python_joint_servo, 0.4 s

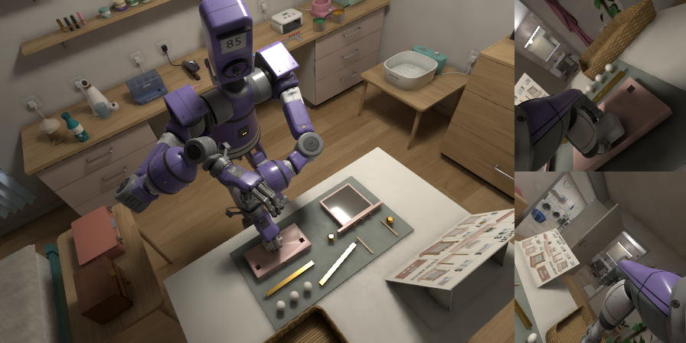R joints 91 65 -40 130 59 -72 29, 504 -193 409, 49 0 -87, 78 45 44, 96, tips 15 -12 123, 21 106 124, 4 106 125, -13 107 122. L joints 84 -9 -94 84 24 -98 85, 434 -155 63, 2 20 -98, -100 6 -1, 32, tips 14 -23 124, 23 -69 125, 6 -70 125, -10 -43 56. Torso joints 459. Base. Camera 935 -371 1087, -60 26 -75, 55 82 -15
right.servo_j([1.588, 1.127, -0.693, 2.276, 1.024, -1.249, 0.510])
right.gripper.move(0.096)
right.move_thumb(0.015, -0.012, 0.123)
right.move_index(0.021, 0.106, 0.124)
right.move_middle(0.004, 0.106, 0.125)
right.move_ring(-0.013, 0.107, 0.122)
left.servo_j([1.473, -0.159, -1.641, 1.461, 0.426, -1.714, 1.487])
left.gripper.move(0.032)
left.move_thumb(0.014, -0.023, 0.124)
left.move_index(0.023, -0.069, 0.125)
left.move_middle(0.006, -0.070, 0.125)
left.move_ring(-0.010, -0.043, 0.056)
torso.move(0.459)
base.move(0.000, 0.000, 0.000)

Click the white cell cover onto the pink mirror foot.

right.servo_j([1.587, 1.126, -0.694, 2.269, 1.025, -1.246, 0.505])
left.servo_j([1.453, -0.161, -1.656, 1.428, 0.409, -1.683, 1.488])
left.gripper.move(0.017)
left.move_thumb(0.019, -0.061, 0.109)
left.move_index(0.021, -0.048, 0.118)
left.move_middle(0.006, -0.051, 0.118)
